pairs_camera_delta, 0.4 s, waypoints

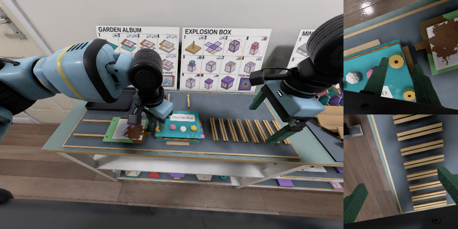R 265 21 343, 0 62 78, 5 -78 62, 110. L -55 34 419, 0 63 78, -82 -45 36, 38. Base. Head 3 51. Camera 440, 0 -63 -78

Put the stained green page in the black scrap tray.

R: position x=+0 y=+0 z=+0 | L: position x=-58 y=-6 z=+7 rotation rx=+0.0 ry=-25.8 rz=-32.1 grip=+60 | base forward=+0 left=+0 turn_left=+0.0
